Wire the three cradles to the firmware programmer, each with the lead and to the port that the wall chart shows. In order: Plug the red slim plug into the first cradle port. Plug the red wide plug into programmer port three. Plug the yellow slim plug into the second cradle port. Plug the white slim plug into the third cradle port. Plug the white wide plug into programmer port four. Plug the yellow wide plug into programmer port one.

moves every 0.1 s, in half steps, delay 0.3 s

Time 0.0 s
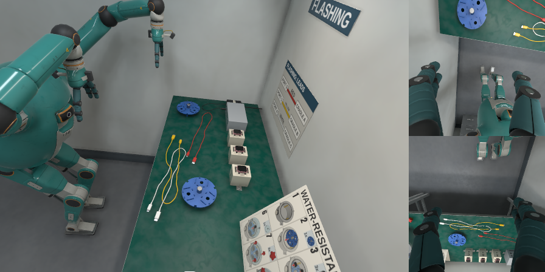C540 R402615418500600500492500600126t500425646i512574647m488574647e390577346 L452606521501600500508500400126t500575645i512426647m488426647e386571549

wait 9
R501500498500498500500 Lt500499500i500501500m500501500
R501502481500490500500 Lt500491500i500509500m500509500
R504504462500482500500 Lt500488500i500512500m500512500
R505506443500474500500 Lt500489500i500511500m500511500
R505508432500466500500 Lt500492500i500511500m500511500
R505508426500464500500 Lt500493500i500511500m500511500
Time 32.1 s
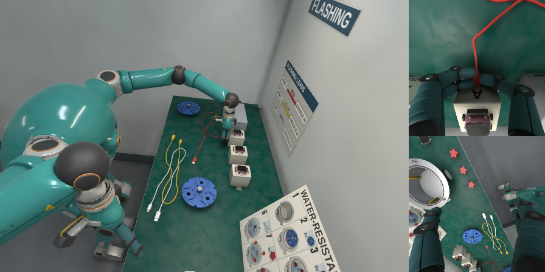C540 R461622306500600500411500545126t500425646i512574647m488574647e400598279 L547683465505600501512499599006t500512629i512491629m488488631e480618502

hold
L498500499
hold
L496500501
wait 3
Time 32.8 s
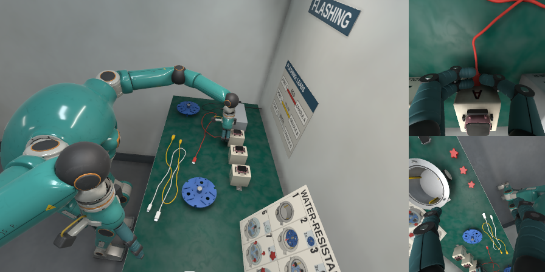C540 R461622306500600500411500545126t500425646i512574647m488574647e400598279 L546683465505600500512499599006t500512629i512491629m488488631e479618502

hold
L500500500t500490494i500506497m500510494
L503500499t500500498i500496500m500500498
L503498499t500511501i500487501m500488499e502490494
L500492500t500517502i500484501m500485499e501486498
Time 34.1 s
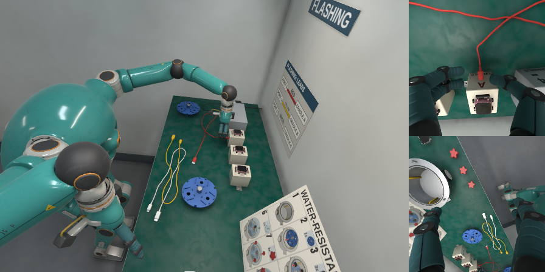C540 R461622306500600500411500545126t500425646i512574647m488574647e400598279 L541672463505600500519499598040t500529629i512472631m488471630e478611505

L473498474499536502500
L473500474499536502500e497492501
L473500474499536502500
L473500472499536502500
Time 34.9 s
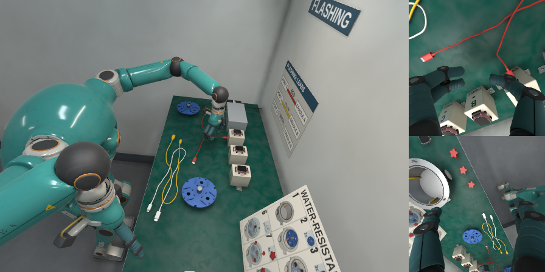C540 R461622306500600500411500545126t500425646i512574647m488574647e400598279 L529670451502600499568499574040t500529629i512472631m488472630e477609507

L473500474501536503500
L473500472502536501500
L473500472500536500500e503494492
L473502472499536502500e503494491
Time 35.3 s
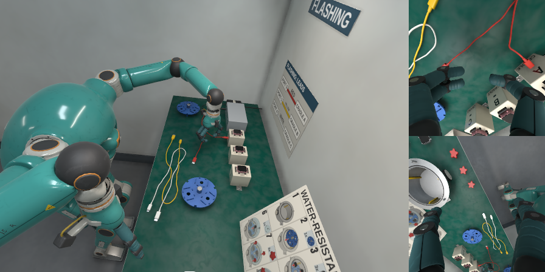C540 R461622306500600500411500545126t500425646i512574647m488574647e400598279 L523670446501600498585500552040t500529629i512472631m488472630e477610506

L473504474499536502500
L473508474500536500500
L475512475502536501500
L475514475502536501500
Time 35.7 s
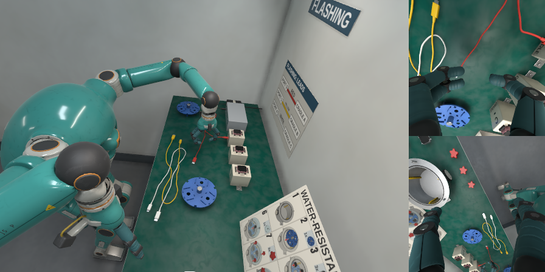C540 R461622306500600500411500545126t500425646i512574647m488574647e400598279 L517670439501600499596500526040t500529629i512472631m488472630e478609504

L476520477500534500500
L479526480500534500500
L484532484499534502500
L487538487499532502500e505514491
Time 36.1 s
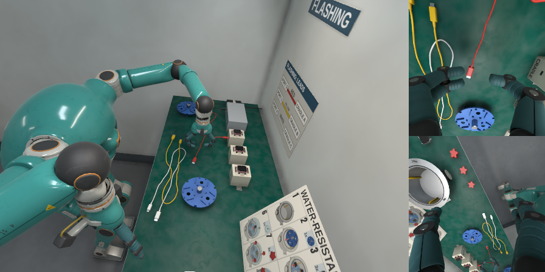C540 R461622306500600500411500545126t500425646i512574647m488574647e400598279 L511673434500600500600500499040t500529629i512472631m488472630e479611502

L492538493500520500500
L495532496
L499520497
hold
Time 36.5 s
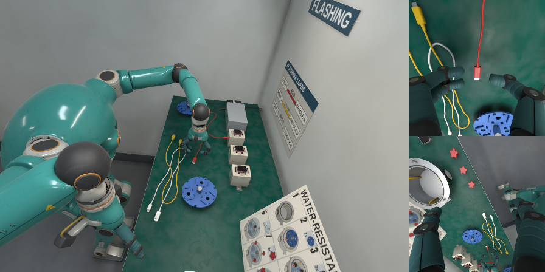C540 R461622306500600500411500545126t500425646i512574647m488574647e400598279 L508680431500600500597500475040t500529629i512472631m488472630e480614500

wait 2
L500502500t500495500i500505500m500505500
L500506500
L501510498500502500500i500505500
L501512498t500498500i500504500m500504500
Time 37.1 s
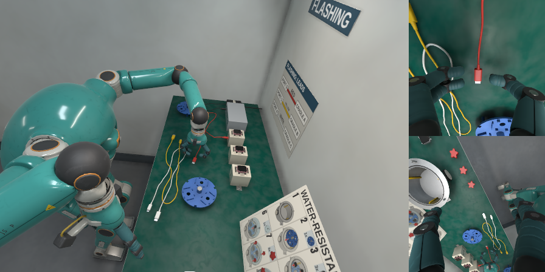C540 R461622306500600500411500545126t500425646i512574647m488574647e400598279 L508684430500600500597500474040t500529629i512472631m488472630e481616499

L501512498t500498500
L503512499t500498500
L503512499500502500500t500499499i500503499m500502500
L501510498t500499500i500501500m500501500
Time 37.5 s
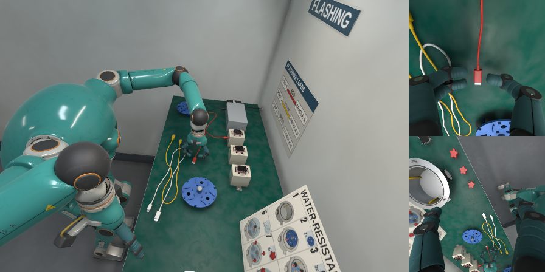C540 R461622306500600500411500545126t500425646i512574647m488574647e400598279 L508686430500600500596500473030t500524629i512478631m488477630e481617499

L501510498t500498499i500502499m500502500
L501510498t500499500i500499500m500500501
L500510500
L500508500t500500501
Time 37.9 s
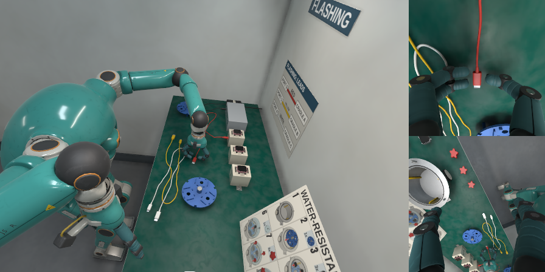C540 R461622306500600500411500545126t500425646i512574647m488574647e400598279 L508688430500600500596500472025t500522629i512480630m488480630e481619498

L500508500
L500506500
L500500500
hold
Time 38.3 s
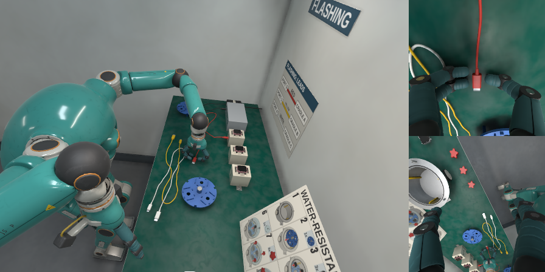C540 R461622306500600500411500545126t500425646i512574647m488574647e400598279 L508690430500600500596500472025t500521629i512480630m488480631e481620498

hold
Lt500501500
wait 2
Lt500499500m500501500
Lt500495500i500505500m500505500
L500502500
Lt500496500m500505500
L500504500t500497500i500505500m500505500
Li500505500m500505500
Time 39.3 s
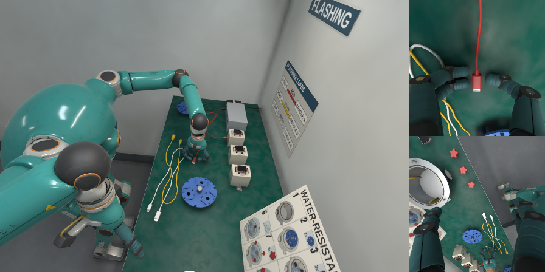C540 R461622306500600500411500545126t500425646i512574647m488574647e400598279 L508691430500600500596500472023t500521629i512480630m488481631e481620498

Lt500497500m500505500
L500502500t500502500i500505500m500499500
Li500505500m500499500
Li500505500
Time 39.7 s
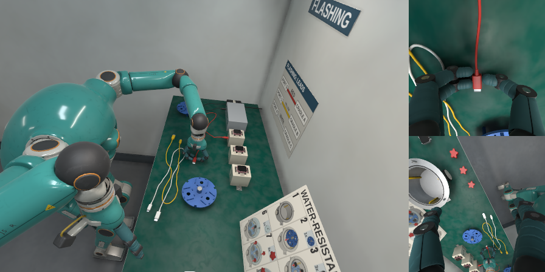C540 R461622306500600500411500545126t500425646i512574647m488574647e400598279 L508691429500600500596500472013t500516629i512486630m488486631e481620498

Lt500499500i500499500m500501500
Lt500494498i500502498m500504498
Lt500489495i500505496m500508496
Lt500487493i500509495m500510495
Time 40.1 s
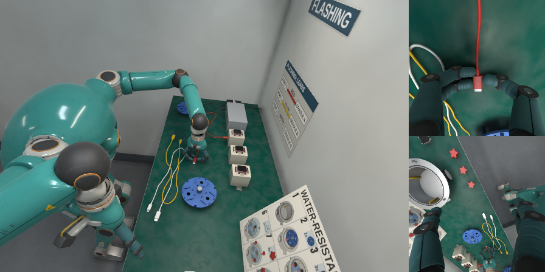C540 R461622306500600500411500545126t500425646i512574647m488574647e400598279 L508691429500600500596500472012t500518629i512491630m488487630e481620498

Li500510495m500510495
L500502500
Lt500488493m500511495
hold
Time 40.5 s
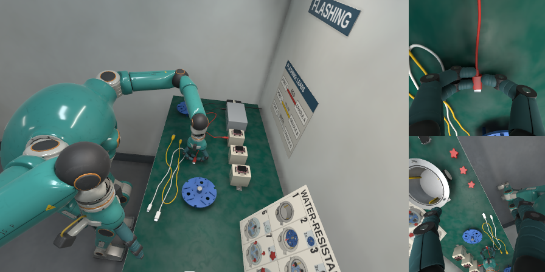C540 R461622306500600500411500545126t500425646i512574647m488574647e400598279 L508691429500600500596500472009t500515628i512491629m488487630e481620498

hold
hold
L500486506
L504466514500498500500
L508452520500486500500
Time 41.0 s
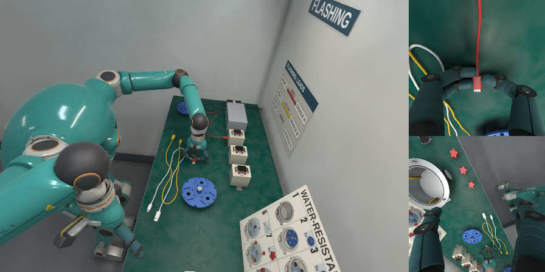C540 R461622306500600500411500545126t500425646i512574647m488574647e400598279 L508691429500600500596500472008t500515629i512492629m488488630e481620498

L510450528500472500500
L513454536500464500500
L517464544500462500500
L517474550500464500500
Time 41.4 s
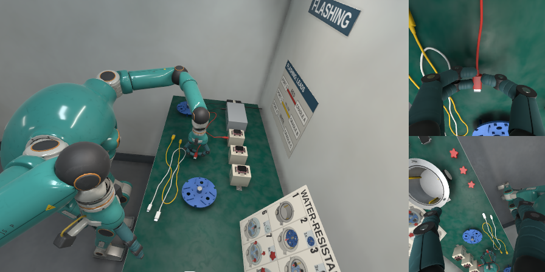C540 R461622306500600500411500545126t500425646i512574647m488574647e400598279 L509683433500600500598500479008t500515629i512492629m488488630e480617500

L518484552500464500500e480482535
L520494555500464500500
L520498555501464498500
L519502557502462501500
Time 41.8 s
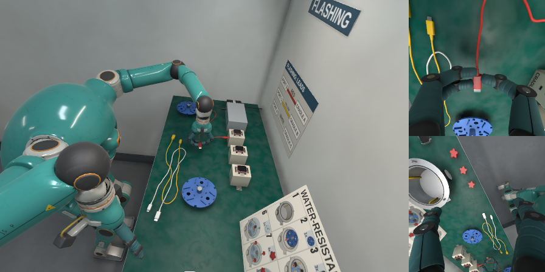C540 R461622306500600500411500545126t500425646i512574647m488574647e400598279 L513676443500600499600500507008t500515629i512492629m488488630e477613507

L521500557500462500500
L520500555501464498500
L519500557501464498500
L519500557500464500500
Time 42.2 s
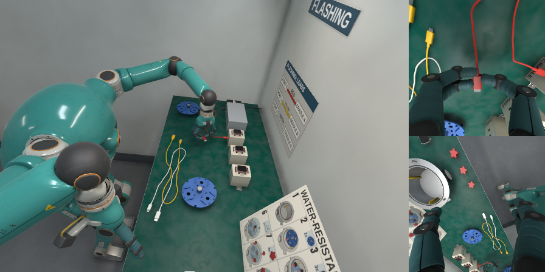C540 R461622306500600500411500545126t500425646i512574647m488574647e400597279 L517676455500600500594500535008t500515629i512492629m488488630e473612514

L520500555500462500500
L520500555500464500500
L520500555501464498500e486492516
L520500555503464499500
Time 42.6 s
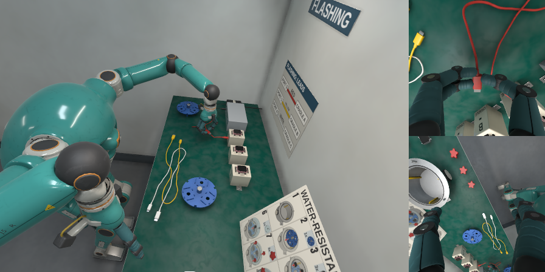C540 R461622306500600500411500545126t500425646i512574647m488574647e400597279 L521676468501600499580499560008t500515629i512492629m488488630e469612520

L520500555502464501500
L519500557500462500500
L519500557501462498500
L520500555501464498500
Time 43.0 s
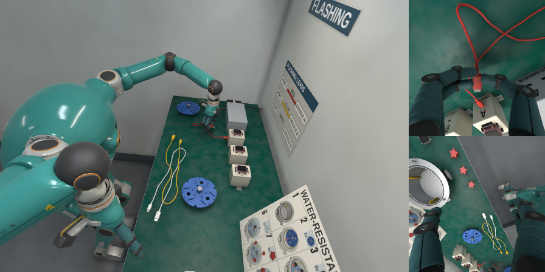C540 R461622306500600500411500545126t500425646i512574647m488574647e400597279 L526676480502600500560499580008t500515629i512492629m488488630e466611524

L522500556501464498500
L522502556500464500500
L523508552500466500500
L531518546501472498500
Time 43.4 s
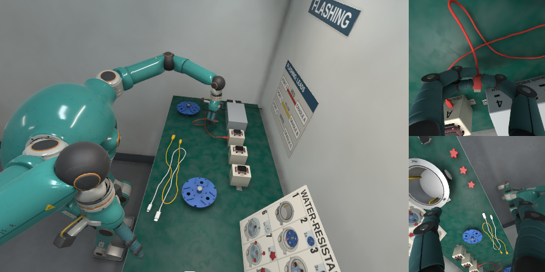C540 R461622306500600500411500545126t500425646i512574647m488574647e400597279 L530676493502600501535499594008t500515629i512492629m488488630e463612527

L538526538503478499500
L534528524e520510477
L524524510500498500500
L512512502
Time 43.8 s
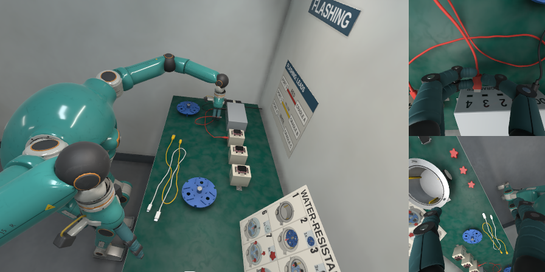C540 R461622306500600500411500545126t500425646i512574647m488574647e400597279 L536678504502600501512499599008t500515629i512492629m488488630e464614527

L504506501
L502502501
hold
hold
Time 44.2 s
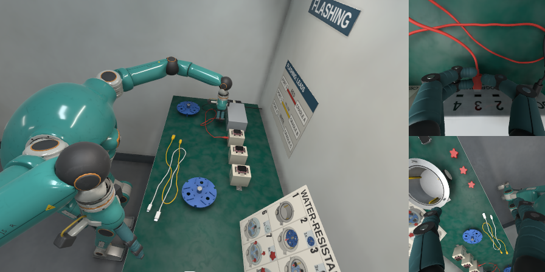C540 R461622306500600500411500545126t500425646i512574647m488574647e400597279 L541682506502600501509499600008t500515629i512492629m488488630e467616523

hold
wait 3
L504502501498498499500
L508504501
L511504499498500499500
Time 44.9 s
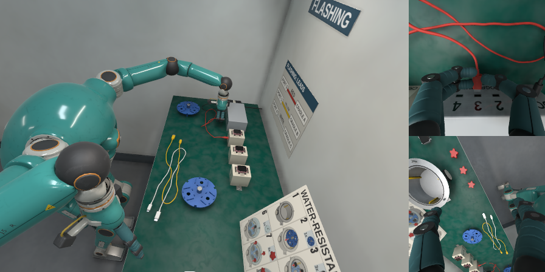C540 R461622306500600500411500545126t500425646i512574647m488574647e400597279 L541683506502600501509498600008t500515629i512492629m488488630e468616523

L511502499498500499500
L508500501
L508500501
L509498499
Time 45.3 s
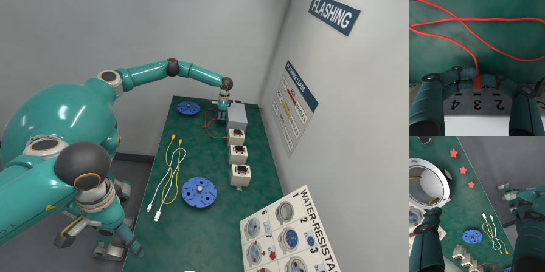C540 R461622306500600500411500545126t500425646i512574647m488574647e400597279 L543683506503600500508500600008t500515629i512492629m488488630e468617522

L509498499
L511500499
L511500499
L513500500
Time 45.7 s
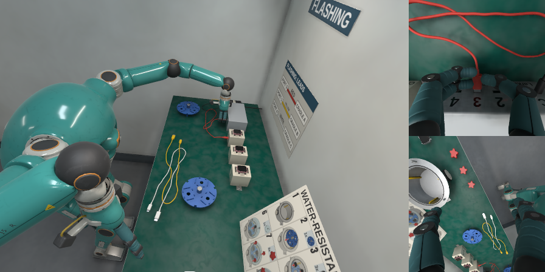C540 R461622306500600500411500545126t500425646i512574647m488574647e400597279 L544683506502600500508500600008t500515629i512492629m488488630e470618520

L515500499
L517500499
L519498500
L517500499
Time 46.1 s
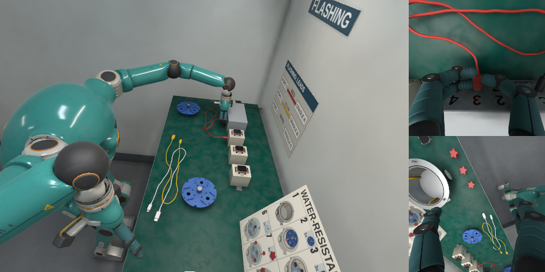C540 R460622306500600500411500545126t500425646i512574647m488574647e400597279 L545683506502600500508500600008t500515629i512492629m488488630e471618518

L515500499
hold
L513500500
L508500501
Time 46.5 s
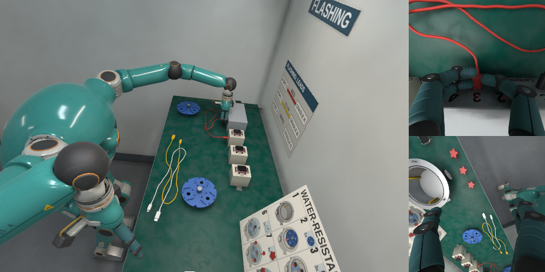C540 R460622306500600500411500545126t500425646i512574647m488574647e400597279 L547683506502600500508500600008t500515629i512492629m488488630e472619516

L504500499
L501500498
L500500500
L500500500
